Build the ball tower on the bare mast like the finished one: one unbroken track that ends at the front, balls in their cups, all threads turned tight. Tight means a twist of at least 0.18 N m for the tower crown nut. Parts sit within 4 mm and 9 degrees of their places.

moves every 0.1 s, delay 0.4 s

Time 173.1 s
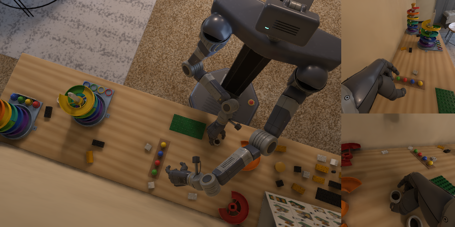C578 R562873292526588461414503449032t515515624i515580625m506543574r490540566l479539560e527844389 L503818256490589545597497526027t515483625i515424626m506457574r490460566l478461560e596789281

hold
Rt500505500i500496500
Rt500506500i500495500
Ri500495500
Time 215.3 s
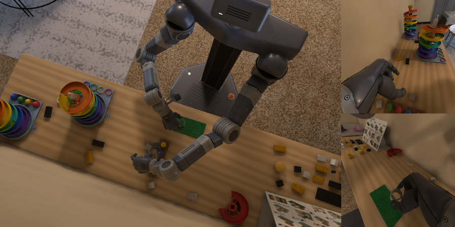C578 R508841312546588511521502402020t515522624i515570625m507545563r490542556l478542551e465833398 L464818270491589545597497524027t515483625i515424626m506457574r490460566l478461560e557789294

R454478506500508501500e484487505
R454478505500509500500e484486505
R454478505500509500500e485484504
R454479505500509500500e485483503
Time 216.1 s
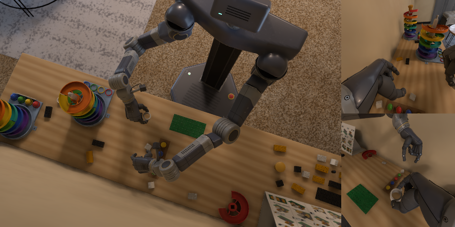C578 R465822316547588499494502400021t515522624i515570625m507545563r490542556l478542551e452822405 L464818270491589545597497524027t515483625i515424626m506457574r490460566l478461560e557789293

R455478505500509501500
R455478505500509500500
R455478505500509500500
R455478505500509501500
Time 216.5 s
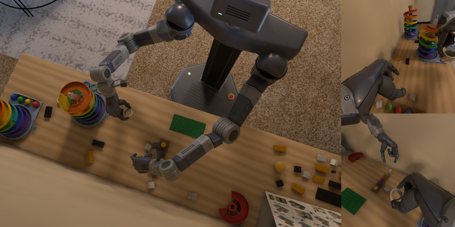C578 R444813318547588493481502402021t515522624i515570625m507545563r490542556l478542551e445814407 L464818270491589545597497524027t515483625i515424626m506457574r490460566l478461560e557789293

R455478505500509501500e488472497
R456479505500509501500e489471497
R457479506500508501500e491472493
R464482504500507500500t500512498r499501500e493474492
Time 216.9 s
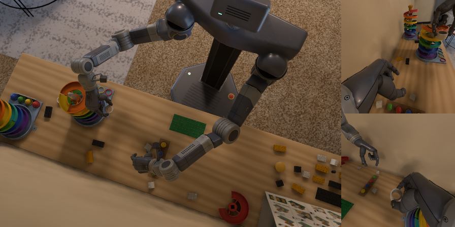C578 R423803319546588486468502405021t515522624i515570625m507545563r490542556l478542551e440804406 L464818270491589545597497524027t515483625i515424626m506457574r490460566l478461560e557789293

R475487502500505500500
R486491502500503501500
R494495501500502501500
R499498500
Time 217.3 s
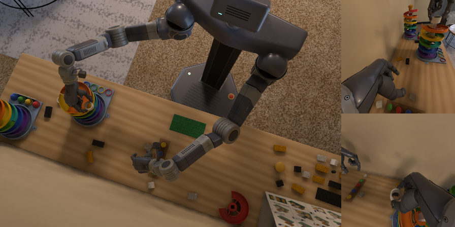C578 R403794322543588481456502410021t515522624i515570625m507545563r490542556l478542551e435792404 L464818270491589545597497524027t515483625i515424626m506457574r490460566l478461560e557789293

hold
hold
R502499500
hold
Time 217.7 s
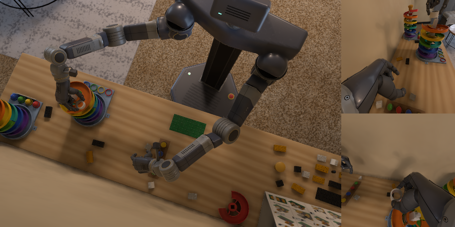C578 R397791322542588479452502412020t514522624i515570625m507545563r489543556l478542551e434786403 L464818270491589545597497524027t515483625i515424626m506457574r490460566l478461560e558789293

hold
hold
hold
R503498500
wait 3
R488501514
R475502526
R472502528
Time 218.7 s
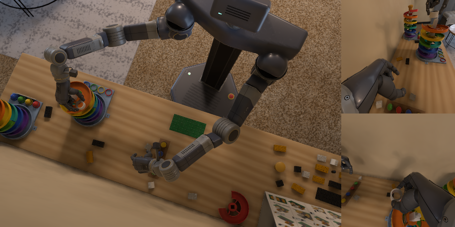C578 R397791322542588479452502412020t514522624i515570625m507545563r489543556l478542551e434786403 L464818270491589545597497524027t515483625i515424626m506457574r490460566l478461560e557789293

R477502524501500500500
R484500517
R490500512500500500500
R493500508
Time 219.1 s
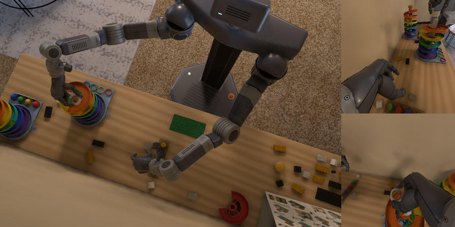C578 R389792329542588479452502412020t514522624i515570625m507545563r489543556l478542551e433784404 L464818270491589545597497524027t515483625i515424626m506457574r490460566l478461560e558789293

R496500506
R499504503
R501509502t502512498
R502513501
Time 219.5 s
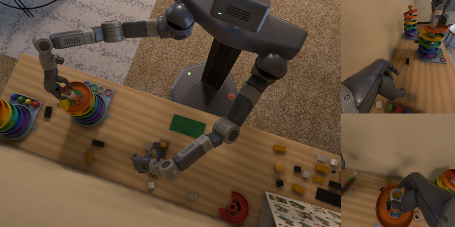C578 R382793336543588479452503412020t514522624i515570625m507545563r489543556l478542551e433779404 L464818270491589545597497524027t515483625i515424626m506457574r490460566l478461560e558789293

R502515500
R502515500
R502517501
R502522501e502511503
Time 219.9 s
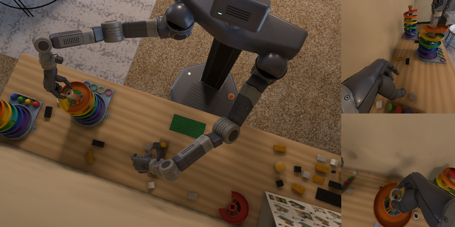C578 R381796337543588480452503412020t514522624i515570625m507545563r489543556l478542551e433780404 L464818270491589545597497524027t515483625i515424626m506457574r490460566l478461560e558789293

R502527500
R501525501
R501519501
R502509500
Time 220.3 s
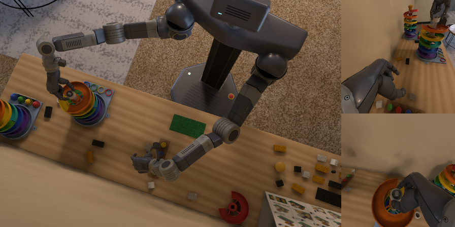C578 R381804337543588480452503412020t514522624i515570625m507545563r489543556l478542551e433785405 L464818270491589545597497524027t515483625i515424626m506457574r490460566l478461560e558789293

hold
hold
Rt501509498i501492498
Rt500503500i500497500
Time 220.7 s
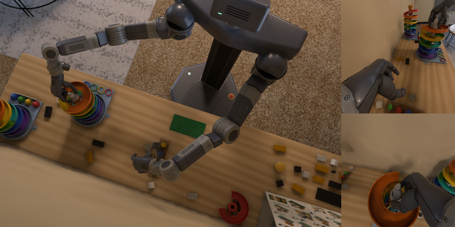C578 R381813337543588480452503412020t514522624i515570625m507545563r489543556l478542551e435790406 L464818270491589545597497524027t515483625i515424626m506457574r490460566l478461560e558789293

Rt500499500i500501500
R502499501t500498500i500502500
Rt500497500i500503500
Rt500496500i500504500
Ri500504500m500499505r500498504l501498503
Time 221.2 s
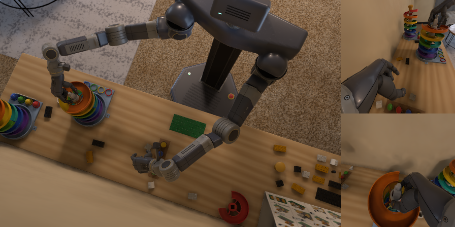C578 R381814337543588480452503412021t514521625i514571626m507545563r489543556l478542551e435791406 L464818270491589545597497524027t515483625i515424626m506457574r490460566l478461560e558789293

Rt500499500m500499506r500499503l500499503
Rt501500500m500500506r500498507l501498506
Rm499500506r500500504l500499503
Rm499499505
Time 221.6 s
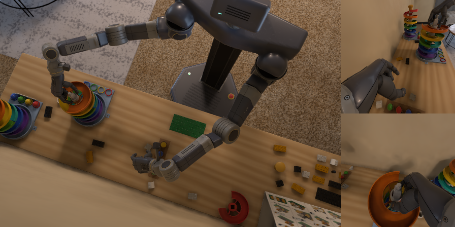C578 R381814337543588480452503412026t514519625i514574626m507545563r489543556l478542551e435791406 L464818270491589545597497524027t515483625i515424626m506457574r490460566l478461560e558789293

Rr500500502l500500502
Rm500500502
Rr500500502
Rr500500502l501500502
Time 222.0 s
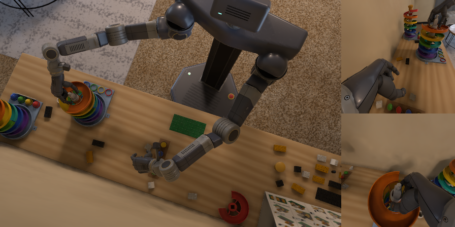C578 R381814337543588480452503412028t515517625i514576626m507544570r490541562l478540556e435791406 L464818270491589545597497524027t515483625i515424626m506457574r490460566l478461560e558789293

R501497501 L503501500500499500500t500503500i500497500
R499489502 L509510496498493500500
R496480505r500499501 L516520491496487500500
R489470511 L520526488495484499500
R484466519 L520527488495482499500
R496473532500498502500 L519528489495482499500
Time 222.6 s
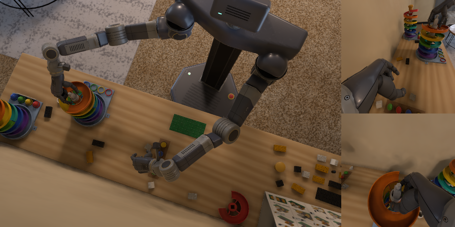C578 R381814337543588480452503412028t515517625i515577626m506544574r490541565l478540559e435791406 L464819270491589545597497525028t515483625i515424626m506457574r490460566l478461560e558790293

R512485541501497504500 L518527489495483498500
R526496536501497505500e507530540 L517525490495484498500
R537503525500496505500e512535539 L517523491496485498500
R545508513500495504500 L518525489496485498500
